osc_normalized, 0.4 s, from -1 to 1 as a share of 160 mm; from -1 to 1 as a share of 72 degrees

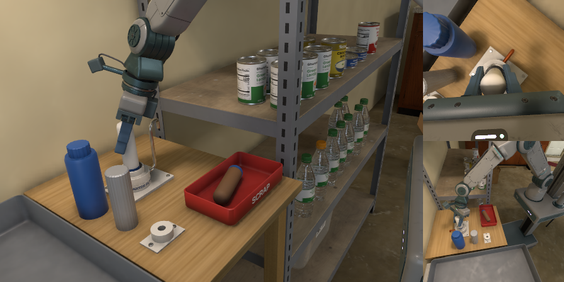R 700 90 109, 33 22 -92, 55 -83 0, 32. Base. Camera 207 571 418, 45 -78 -43, -88 -48 -6

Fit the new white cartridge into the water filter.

[-0.002, 0.003, -0.046, 0.000, 0.000, 0.000, 0.60, 0.000, 0.000, 0.000]
